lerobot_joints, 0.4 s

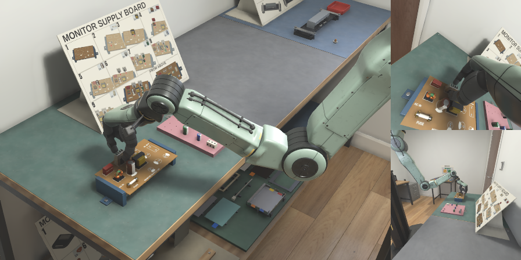R joints 2 19 99 -22 -84 32, 685 -87 75, 4 -3 -100, 79 -62 5, 10, tips 20 35 148, 21 77 150, 8 53 83, -13 50 75. Torso joints 634. Camera 479 887 876, 2 -81 -59, -100 -6 6
{"j1.pos": 2.4, "j2.pos": 18.7, "j3.pos": 98.5, "j4.pos": -21.9, "j5.pos": -83.6, "j6.pos": 31.6, "grip.pos": 9, "thumb_x.pos": 19.6, "thumb_y.pos": 35.5, "thumb_z.pos": 148.4, "index_x.pos": 20.8, "index_y.pos": 76.9, "index_z.pos": 150.1, "middle_x.pos": 8.3, "middle_y.pos": 53.3, "middle_z.pos": 82.6, "ring_x.pos": -13.2, "ring_y.pos": 50.1, "ring_z.pos": 74.5, "t1.pos": 634.3}

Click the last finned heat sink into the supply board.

{"j1.pos": 2.8, "j2.pos": 20.0, "j3.pos": 101.8, "j4.pos": -21.5, "j5.pos": -87.7, "j6.pos": 29.6, "grip.pos": 8, "thumb_x.pos": 19.4, "thumb_y.pos": 36.3, "thumb_z.pos": 148.7, "index_x.pos": 20.3, "index_y.pos": 76.5, "index_z.pos": 150.0, "middle_x.pos": 8.3, "middle_y.pos": 51.9, "middle_z.pos": 89.0, "ring_x.pos": -13.2, "ring_y.pos": 48.6, "ring_z.pos": 78.9, "t1.pos": 634.3}
